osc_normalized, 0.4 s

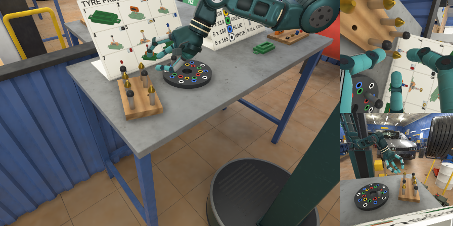R 374 355 144, 66 47 -59, 72 -19 67, 38, tips 0 -27 153, 23 13 153, -24 14 153. Base. Camera -159 685 464, 61 -43 -66, -58 -81 -1

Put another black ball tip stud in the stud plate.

[0.152, 0.122, -0.179, 0.000, -0.001, 0.007, 0.49, 0.000, 0.000, 0.000, 0.000, 0.000, 0.000, 0.000, 0.000, 0.000, 0.000, 0.000, 0.000]
